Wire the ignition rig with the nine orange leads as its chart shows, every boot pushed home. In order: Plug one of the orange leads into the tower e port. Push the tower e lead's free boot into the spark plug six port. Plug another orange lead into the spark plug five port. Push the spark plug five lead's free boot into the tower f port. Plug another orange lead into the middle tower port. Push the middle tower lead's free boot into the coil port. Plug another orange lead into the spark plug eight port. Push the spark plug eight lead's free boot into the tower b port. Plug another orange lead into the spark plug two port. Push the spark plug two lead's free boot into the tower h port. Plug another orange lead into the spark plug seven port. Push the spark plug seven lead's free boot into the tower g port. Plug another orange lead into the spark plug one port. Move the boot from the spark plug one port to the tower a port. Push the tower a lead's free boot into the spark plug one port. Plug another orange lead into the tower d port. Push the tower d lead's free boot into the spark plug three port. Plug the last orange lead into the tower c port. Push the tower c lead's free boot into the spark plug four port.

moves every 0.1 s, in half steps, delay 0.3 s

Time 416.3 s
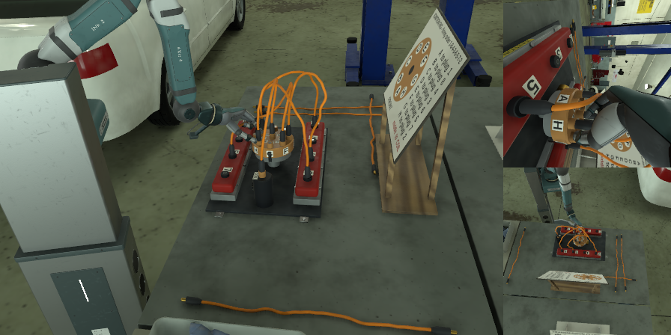C533 R493672556571567476545483588017t515525625i515571625m506544574e436550538

R429452525479480514500
R422448527468472520500i500498500
R420448520457468526500
R440454497452468532500
R463464478451470534500
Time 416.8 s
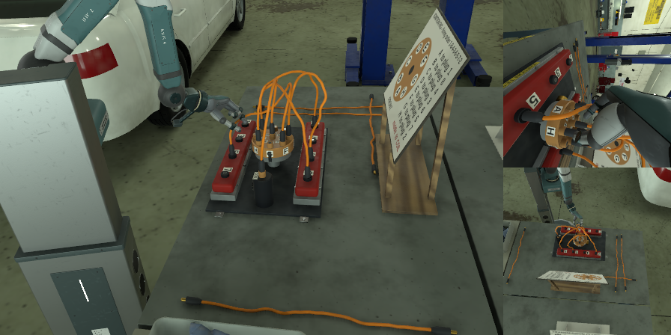C533 R478661560568569477534497594017t515525625i515570626m506544574e421533538

R486474471449470535500
R499482477452468535500
R506488487458468535500
R508494494464468535500
R508500494471472533500
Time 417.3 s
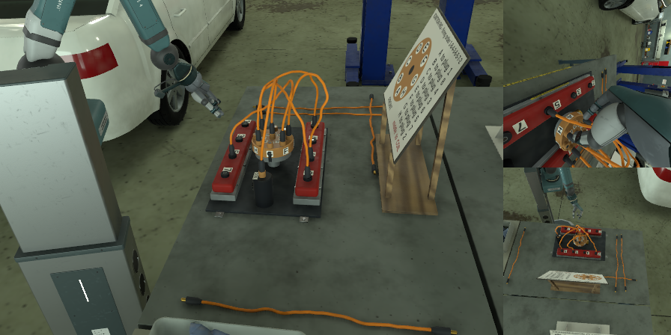C533 R466652557557574464501542591017t515525625i515569626m506544574e404520530

R510504492477478528500
R508508494483486522500
R507508495488490516500
R504504496493494510500
hold
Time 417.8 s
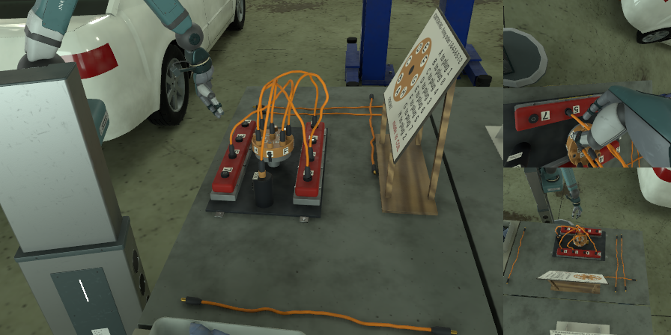C533 R468651554546578457466560572017t515525625i515569626m506544574e409523532

R500500500500500500500
hold
hold
R500490500e500490500
R500474500e500474500
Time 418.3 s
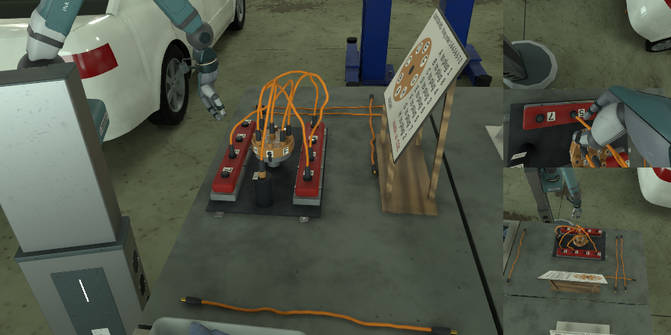C533 R468652554543579455460561568017t515525625i515569626m506544574e411524533

R500458500e500460500
R500450500e497452497
R500446500e494450497
R500450500e497452497
R500454500e499454499
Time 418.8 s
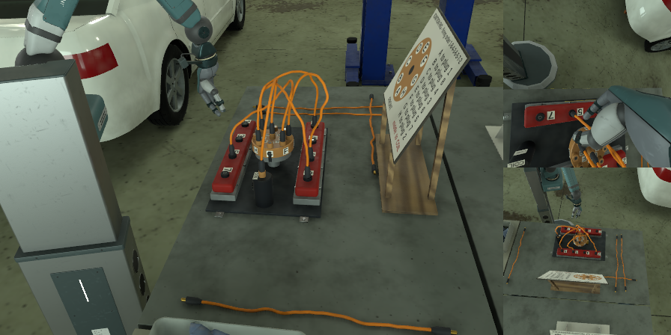C533 R468646554543578455460561569017t515525625i515569626m506544574e411517533

R500460500e501458501
R500470500e507464504
Re507480504
hold
hold
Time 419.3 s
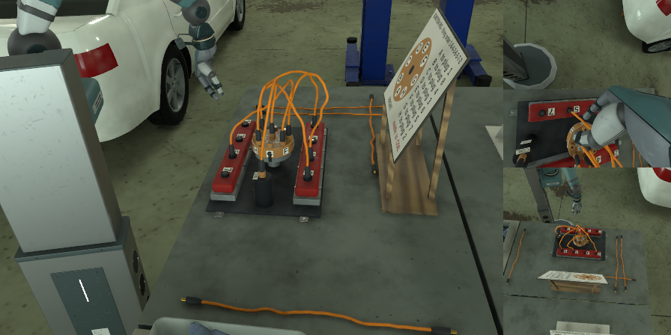C533 R468634554543578455460561569017t515525625i515569626m506544574e411506533

hold
hold
B500500499
B500500495
B500500487
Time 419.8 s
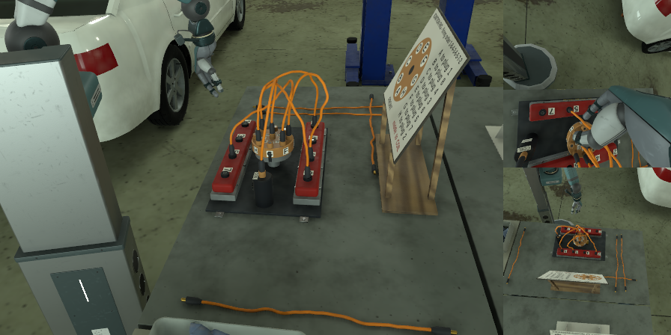C533 R468633554543578455460561569017t515525625i515569626m506544574e411505533

B500500478
R501500499 B500500469
B500500461
R501500499 B500500453
B500500446
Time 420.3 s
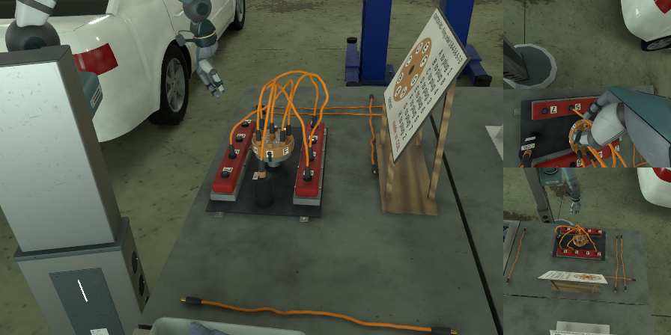C533 R470633550541578453463561570017t515525625i515569626m506544574e413505531

B500500439
B500500433
B500500428
B500500423
R500500497 B500500419
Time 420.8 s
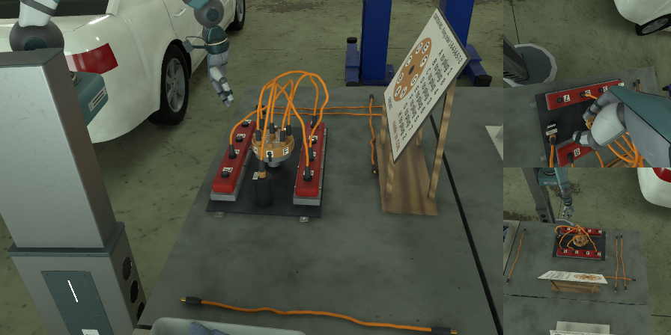C533 R479633530531578447477561576017t515525625i515569626m506544574e419505522

B500500416
B500500415
B500500413
B500500413
R500498500 B500500414
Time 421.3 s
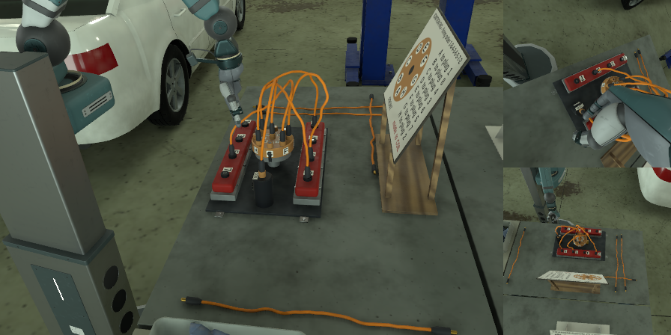C533 R484633498515578440499561579017t515525625i515569626m506544574e425505507

B500500416
B500500419
B500500422
B500500427
B500500431
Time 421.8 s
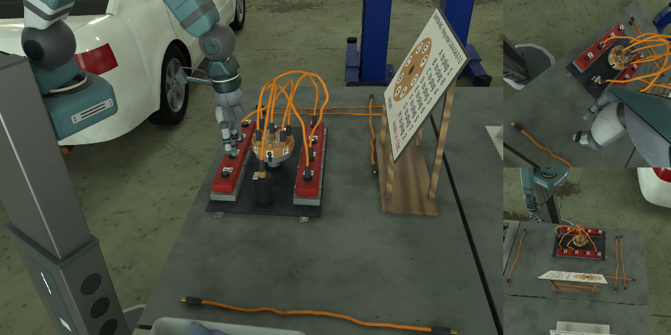C533 R479633463496578438524561576017t515525625i515569626m506544574e425505490

B500500438
B500500444
R501500501 B500500452
B500500460
B500500468
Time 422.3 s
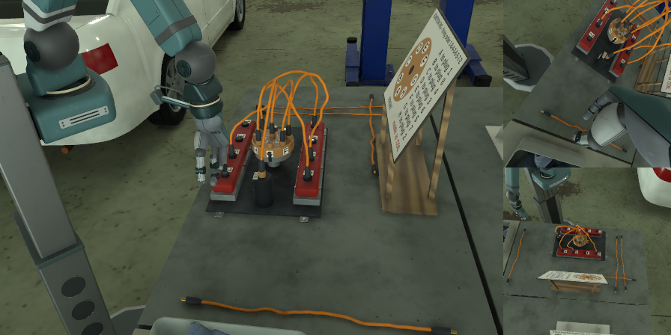C533 R468633438481578441542561567017t515525625i515569626m506544574e422505477

R499500501 B500500476
B500500485
R501500501 B501500492
R501500501 B509500488
B523499472
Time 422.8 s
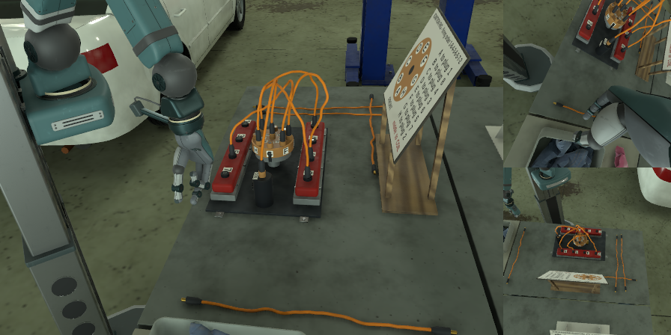C533 R460633427474578444549561562017t515525625i515569626m506544574e420505473

B537498455
R507502501 B544498447
B543498451
B532499462
B516500481
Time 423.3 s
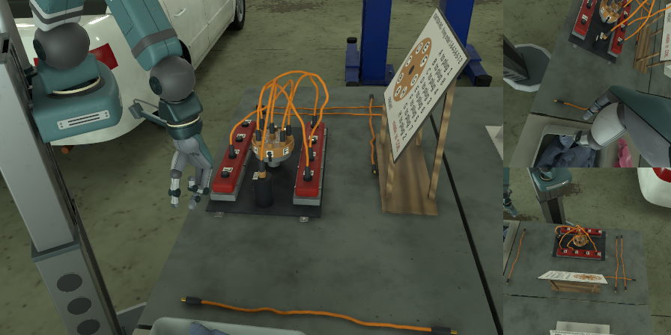C533 R461633423469579446555561558017t515525625i515569626m506544574e426505472

R494498500
hold
hold
hold
hold
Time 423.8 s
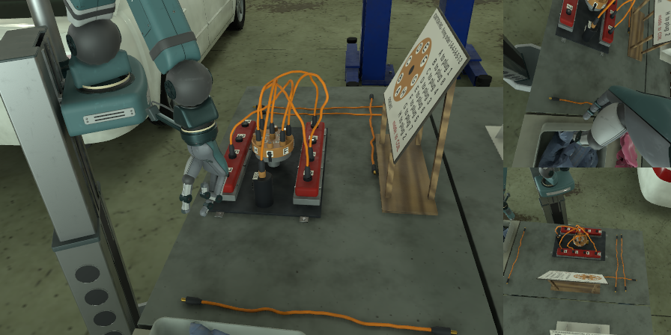C533 R466633419463578450560561551017t515525625i515569626m506544574e435505471

hold
hold
hold
hold
R499512501504498504500
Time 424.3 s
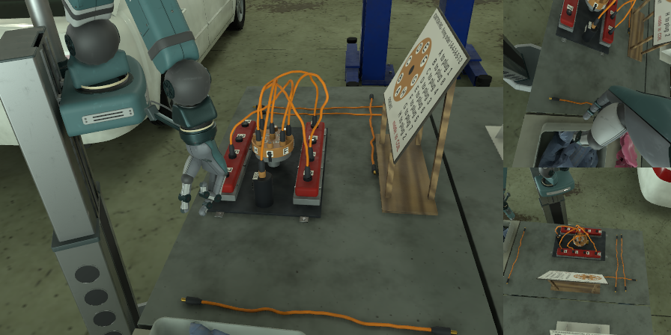C533 R465633419464578450560561551017t515525625i515569626m506544574e435505471

R495526506509494508500
R495544509515490513500
R493558510521488516500
R491574513527484521500
R487586518531480522500
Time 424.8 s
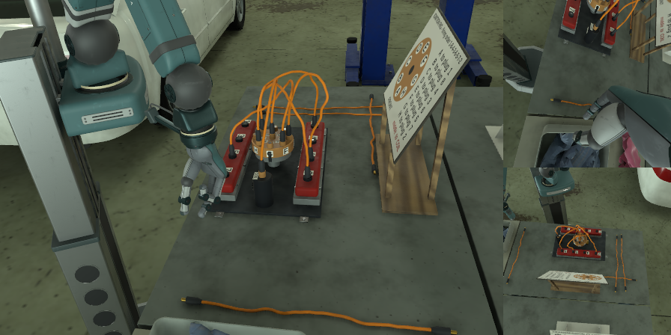C533 R465635419462579452558561554017t515525625i515569626m506544574e436507469

R487600521538478526500
R486612522543476527500
R484618523547476526500
R484616523547478523500
R484606521544480520500
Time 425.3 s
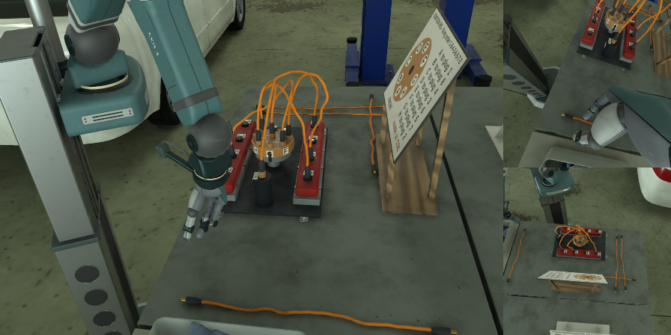C533 R462655424454582466537553576017t515525625i515569626m506544574e448524455

R487592518539484516500
R489578515533486514500
R492564515526490510500
R495546512520492507500
R496530507513496506500
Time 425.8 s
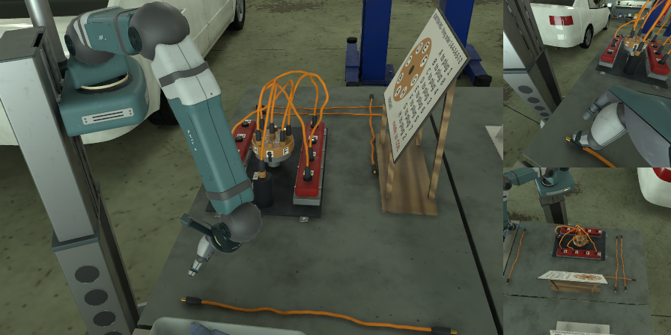C533 R457683430441580489512523597017t515525625i515569626m506544574e459561443

R499516504506498503500
hold
R500500500
hold
hold
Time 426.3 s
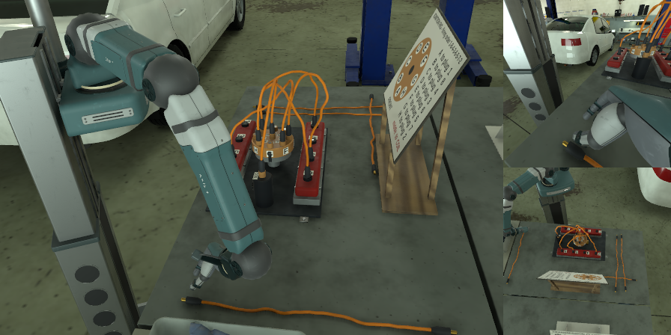C533 R456694433436577498505507600017t515525625i515569626m506544574e460580442

R500500500
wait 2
R498502490500502500500
R496504480501506501500
R494508468500508503500
R494516462500510503500
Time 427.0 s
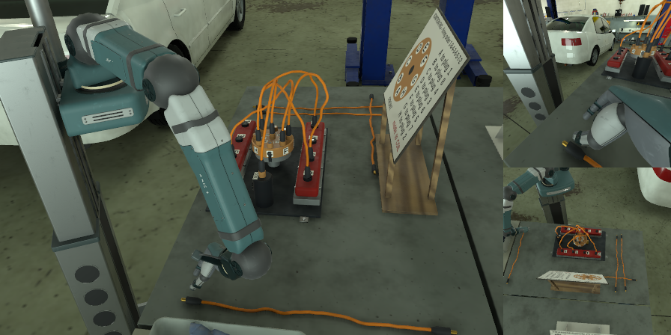C533 R456694433436577498505507600016t515525625i515569626m506544574e460580442

R496526469500508503500
R498532482
R500528494500502500500
R500520500
R501510501
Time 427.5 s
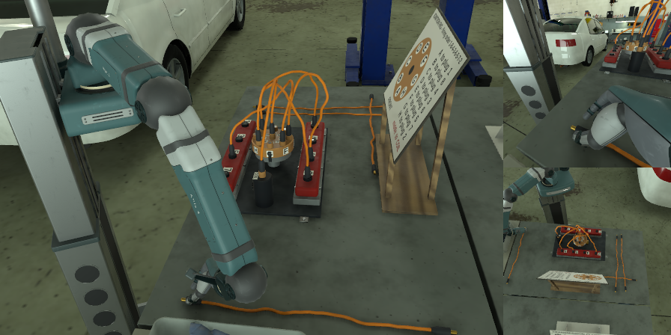C533 R454699425435576503512506599017t515525625i515569626m506544574e456589439

R503504500
hold
hold
Rt500506500i501493500
hold
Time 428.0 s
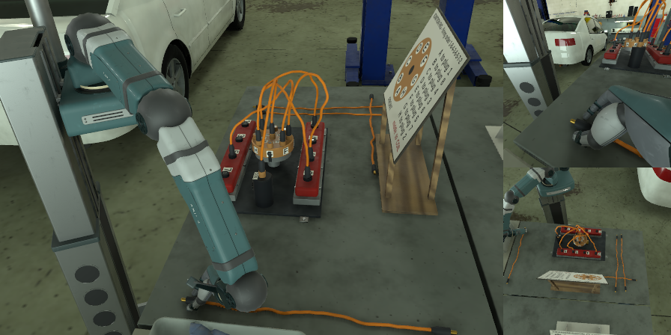C533 R454702425435576503512506599017t515525625i515569626m506544574e455595440

Ri501493500
Rt500505500i501493500
Rt500505500i501493500
Rt500505500i500498500
Rt500502499i500496498
Rm500500499
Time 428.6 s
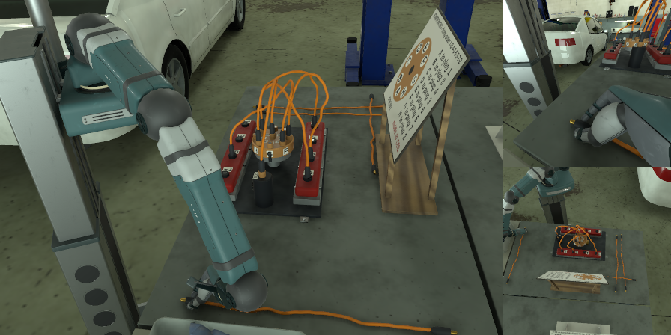C533 R454702425435576503512506599006t515531625i516560626m506544574e455595440

Rm500500498
hold
hold
R500502500
R500504500
